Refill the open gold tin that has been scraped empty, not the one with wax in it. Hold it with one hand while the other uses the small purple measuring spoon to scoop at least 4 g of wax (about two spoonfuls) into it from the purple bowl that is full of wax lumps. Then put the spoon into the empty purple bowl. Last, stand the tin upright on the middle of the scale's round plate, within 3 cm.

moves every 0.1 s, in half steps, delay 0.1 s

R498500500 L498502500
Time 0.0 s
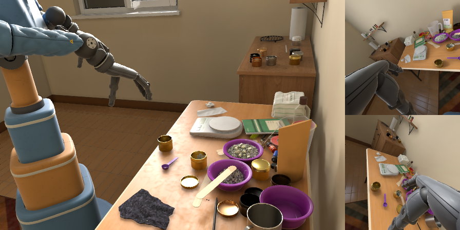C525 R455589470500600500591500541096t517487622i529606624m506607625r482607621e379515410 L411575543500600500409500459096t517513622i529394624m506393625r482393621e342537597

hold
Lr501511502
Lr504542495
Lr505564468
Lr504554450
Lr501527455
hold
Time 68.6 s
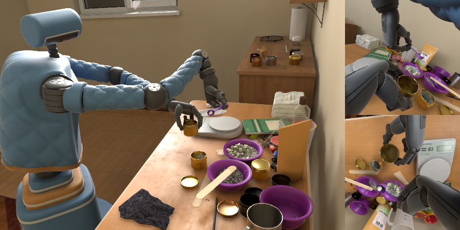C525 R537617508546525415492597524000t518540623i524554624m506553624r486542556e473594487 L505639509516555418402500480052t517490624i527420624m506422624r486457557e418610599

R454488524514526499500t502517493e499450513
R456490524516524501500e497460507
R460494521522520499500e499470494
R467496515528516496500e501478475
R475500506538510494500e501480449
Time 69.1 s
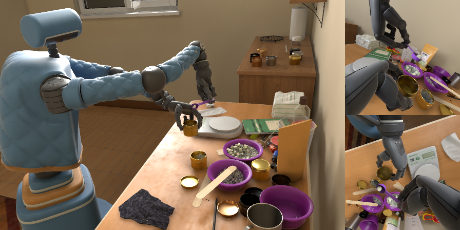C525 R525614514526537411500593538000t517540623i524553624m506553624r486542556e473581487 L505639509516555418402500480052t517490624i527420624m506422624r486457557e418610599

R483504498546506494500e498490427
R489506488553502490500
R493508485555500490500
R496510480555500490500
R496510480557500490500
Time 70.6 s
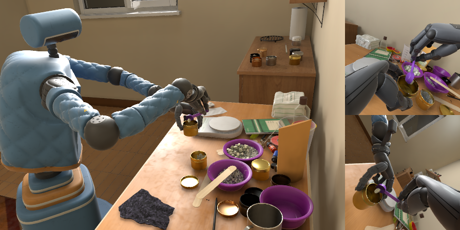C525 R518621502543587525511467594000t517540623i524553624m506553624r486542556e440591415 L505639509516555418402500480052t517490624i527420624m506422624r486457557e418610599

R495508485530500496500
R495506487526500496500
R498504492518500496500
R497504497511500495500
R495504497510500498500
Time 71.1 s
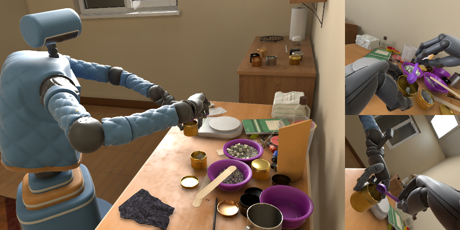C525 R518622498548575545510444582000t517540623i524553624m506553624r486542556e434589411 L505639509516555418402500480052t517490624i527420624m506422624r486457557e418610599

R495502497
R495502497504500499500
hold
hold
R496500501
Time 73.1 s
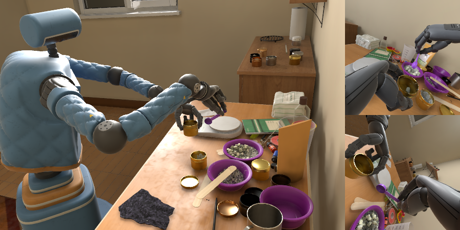C525 R536618492557582497520489597000t517540623i524553624m506553624r486542556e448598423 L505639509516555418402500480052t517490624i527420624m506422624r486457557e418610599

R574530492437518491500
R572538493437516491500
R560544495445514491500
R542550497459510492500
R524552497474504495500
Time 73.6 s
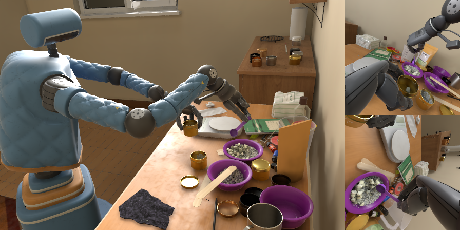C525 R557626488556562445537540584000t517540623i524553624m506553624r486542556e465601447 L505639509516555418402500480052t517490624i527420624m506422624r486457557e418610599

R507548496487500499500
R497542497
R493534495
R492528493
R492522493
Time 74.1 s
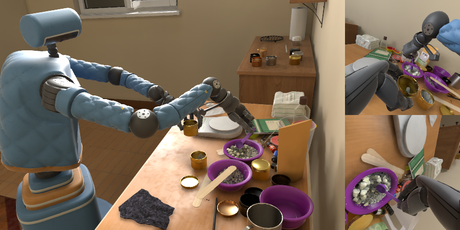C525 R560638486556554437539549578000t517540623i524553624m506553624r486542556e465605451 L505639509516555418402500480052t517490624i527420624m506422624r486457557e418610599

R492518492e499498494
R490512490
R490506490
R489506488498500500500
R492504492491500506500
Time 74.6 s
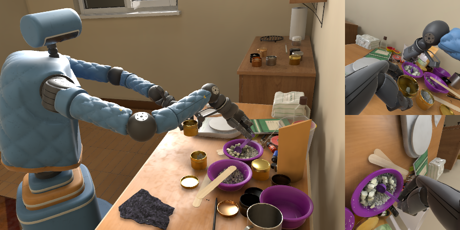C525 R558642484556554438539549578000t517540623i524553624m506553624r486542556e464606447 L505639509516555418402500480052t517490624i527420624m506422624r486457557e418610599

R495506497484500510500
R499510504475500516500
R502514508468502521500
R503512512464500522500
R505510511462500523500
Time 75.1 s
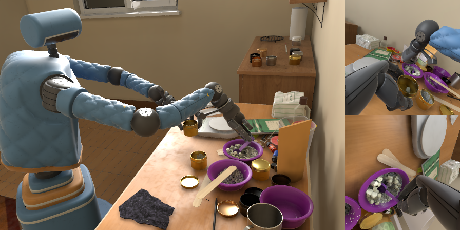C525 R558645483549547426531570565000t517540623i524553624m506553624r486542556e469604460 L505639509516555418402500480052t517490624i527420624m506422624r486457557e418610599

R502506510466500522500
R501502512469498519500
R499498513473494516500
R497492515476490513500
R493486514478484511500
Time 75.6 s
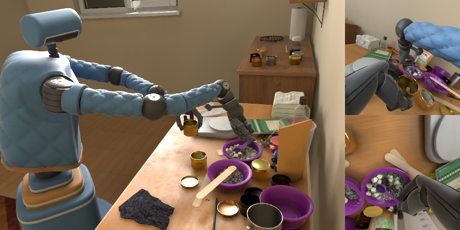C525 R559645486544532416514590541000t517540623i524553624m506553624r486542556e472601481 L505639509516555418402500480052t517490624i527420624m506422624r486457557e418610599

R491480516481478508500
R488476519485472507500
R486470521485470507500
R486468519487470505500
R486468519488470503500
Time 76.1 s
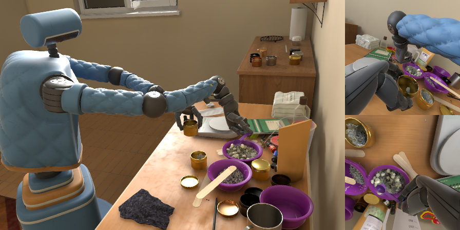C525 R558639491559523423500596528000t517540623i524553624m506553624r486542556e472600477 L505639509516555418402500480052t517490624i527420624m506422624r486457557e418610599

R487474515490474502500
R492482510494482501500
R495490505498492500500
R497496505500496500500
R497498503
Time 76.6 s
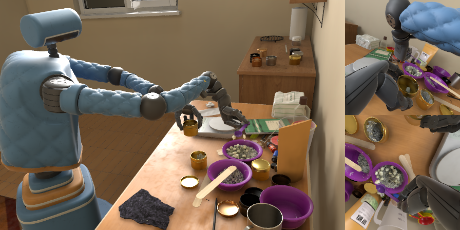C525 R556633495573519435493598521000t517540623i524553624m506553624r486542556e472599470 L505639509516555418402500480052t517490624i527420624m506422624r486457557e418610599

hold
hold
hold
hold
R502504500503504497500
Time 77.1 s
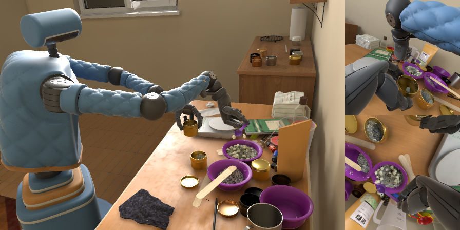C525 R556633495574519435493598521000t517540623i524553624m506553624r486542556e472599470 L505639509516555418402500480052t517490624i527420624m506422624r486457557e418610599

R506510499507510494500
R511516495513514493500
R515516495520518489500
R517510492528520486500
R513502493531520483500
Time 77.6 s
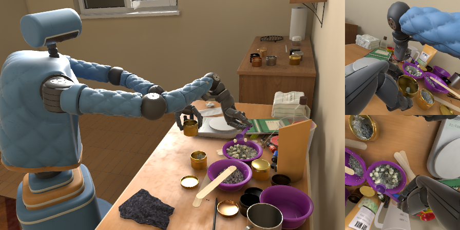C525 R559636494568522430501595531000t517540623i524553624m506553624r486542556e472600473 L505639509516555418402500480052t517490624i527420624m506422624r486457557e418610599

R508494490535518480500
R506490490537516480500
R504488489537514480500e496498464
R500490492535514480500 L496500501
R499488496536514478500
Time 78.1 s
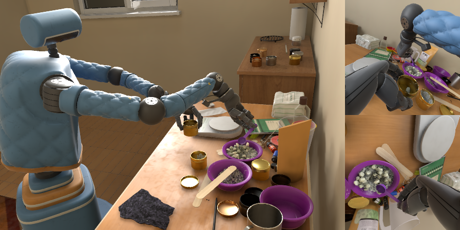C525 R562635491560534428524578558000t517540623i524553624m506553624r486542556e471601465 L505639509516555418402500480052t517490624i527420624m506422624r486457557e418610599

R497490505536516478500
R494496510530514479500
R490502512523510483500 Lt500486499i500508499m499505499
R490512508514506489500
R490520502507504494500
